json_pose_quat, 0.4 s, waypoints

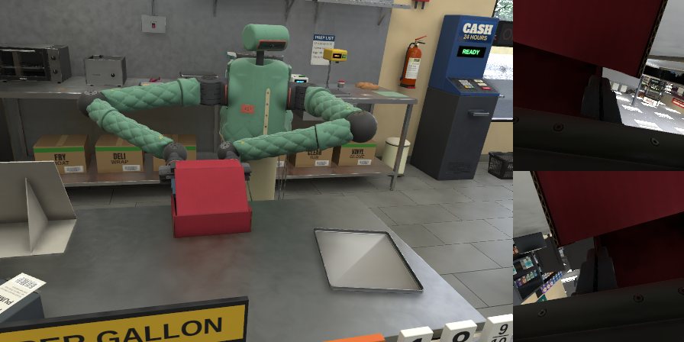R 832 -246 905, 93 22 -31, -21 98 5, 2. L 773 -39 903, 90 29 -32, -32 94 -6, 2. Base. Camera 1923 0 1445, -93 1 -38, -2 100 6
{"right": {"position": [0.832, -0.246, 0.905], "rotation": [0.583, -0.070, 0.805, 0.084], "gripper": 0.002}, "left": {"position": [0.773, -0.039, 0.903], "rotation": [0.580, -0.150, 0.797, 0.072], "gripper": 0.002}, "base": [0.000, 0.000, 0.000]}

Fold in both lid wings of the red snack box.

{"right": {"position": [0.831, -0.246, 0.901], "rotation": [0.588, -0.075, 0.800, 0.088], "gripper": 0.000}, "left": {"position": [0.773, -0.039, 0.902], "rotation": [0.591, -0.144, 0.790, 0.073], "gripper": 0.000}}
